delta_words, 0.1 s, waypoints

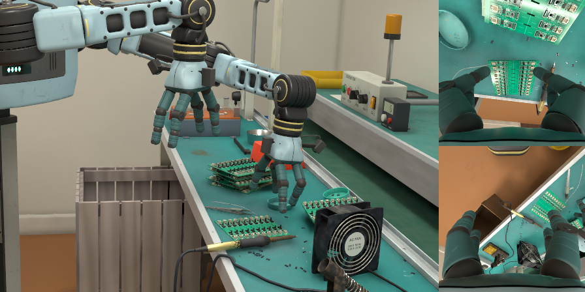R -48 289 1246, 0 100 0, 57 0 82, 112, tips 19 -66 131, 19 66 131, -19 66 131, -19 -66 131. L 133 447 1375, -11 99 -4, 35 0 -94, 62, tips 19 39 122, 19 -39 122, -19 -76 127, -19 72 129. Camera 509, 1 24 97, 100 -4 0

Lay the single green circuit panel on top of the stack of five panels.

R right 0 L left 2 down 44 away 4 tipaway 0 close 1t500500500i500501500m500500500r500500500
